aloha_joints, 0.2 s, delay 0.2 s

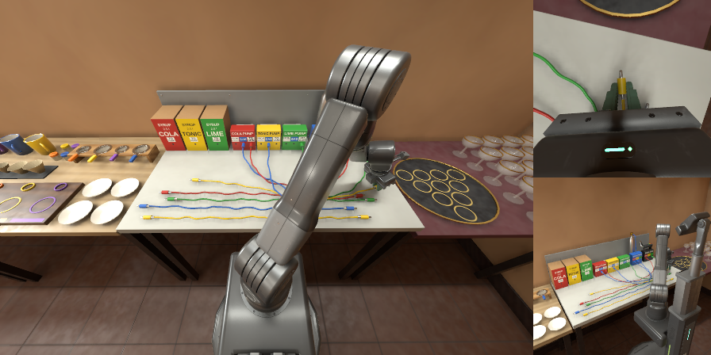R joints 43 41 91 -26 28 49, 412 -475 31, 13 -40 -91, -95 -31 0, 14. Torso joints 397. Base. Head 0 46. Camera -87 -3 600, 70 0 -72, 0 -100 0
[0.756, 0.720, 1.591, -0.449, 0.484, 0.860, 0.13, 0.397, 0.000, 0.000, 0.000, -0.003, 0.799]

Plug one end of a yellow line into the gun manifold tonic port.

[0.745, 0.657, 1.483, -0.177, 0.577, 0.356, 0.00, 0.397, 0.000, 0.000, 0.000, -0.002, 0.799]
